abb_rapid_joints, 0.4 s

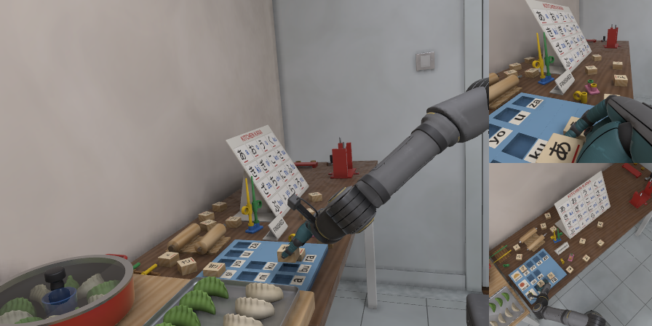R joints 8 11 36 116 106 -63 -5, 517 46 74, 72 0 -69, 0 -100 0, 22, tips 13 15 104, 13 60 105, 6 37 53. Torso joints 350. Base. Camera 285 793 404, 38 -91 -18, -92 -37 -10
MoveAbsJ [7.6,10.5,35.7,116.1,106.3,-63.0,-4.6], vmax, fine, tool0;
g_MoveTo 21.6;
Set_thumb [12.6,14.6,104.3];
Set_index [12.9,60.1,105.4];
Set_middle [5.6,37.5,52.9];
Set_torso [350.4];
Set_base [0.0,0.0,0.0];

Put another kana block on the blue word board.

MoveAbsJ [3.7,16.8,36.4,111.8,104.2,-67.9,-1.7], vmax, fine, tool0;
g_MoveTo 6.2;
Set_thumb [13.7,26.5,102.5];
Set_index [14.7,48.0,102.9];
Set_base [0.1,-0.1,0.0];
